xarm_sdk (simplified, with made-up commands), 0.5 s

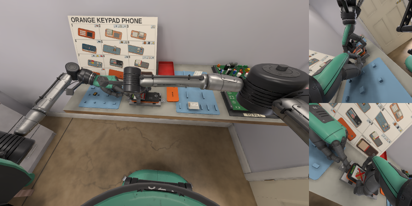R 470 110 20, 0 -1 -100, 100 2 0, 23, tips 16 20 106, 17 72 107, 6 44 67, -10 41 60, -21 40 55. L 484 217 -4, 1 -42 -91, 1 91 -42, 0, tips 33 -78 94, 29 -110 123, 6 -40 64, -10 -38 59, -22 -37 55. Base. Head 5 46. Camera 133 10 430, 59 6 -80, 8 -100 -1
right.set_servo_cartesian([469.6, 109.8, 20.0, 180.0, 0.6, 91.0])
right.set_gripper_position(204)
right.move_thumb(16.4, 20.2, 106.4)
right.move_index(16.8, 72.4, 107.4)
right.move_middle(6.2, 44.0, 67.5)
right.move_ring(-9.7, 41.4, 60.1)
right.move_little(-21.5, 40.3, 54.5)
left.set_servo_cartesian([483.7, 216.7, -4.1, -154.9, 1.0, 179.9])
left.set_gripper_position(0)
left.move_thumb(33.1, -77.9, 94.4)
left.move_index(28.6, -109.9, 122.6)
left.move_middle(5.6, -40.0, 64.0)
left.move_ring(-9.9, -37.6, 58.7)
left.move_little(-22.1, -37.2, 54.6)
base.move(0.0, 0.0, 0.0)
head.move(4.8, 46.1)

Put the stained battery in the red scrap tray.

right.set_servo_cartesian([474.1, 102.6, 37.9, 180.1, 0.5, 91.0])
right.set_gripper_position(73)
right.move_thumb(16.8, 30.3, 104.5)
right.move_index(17.7, 62.4, 104.5)
right.move_middle(6.3, 44.6, 64.6)
right.move_ring(-10.7, 43.0, 57.1)
right.move_little(-21.4, 40.8, 52.5)
left.set_servo_cartesian([484.5, 207.4, -6.3, -156.0, 0.9, 180.2])
left.move_thumb(33.3, -78.5, 94.7)
left.move_index(28.7, -123.3, 112.2)
left.move_middle(5.4, -40.2, 64.3)
left.move_ring(-10.1, -37.8, 58.8)
left.move_little(-21.4, -37.4, 54.7)
base.move(0.1, -0.1, 0.0)
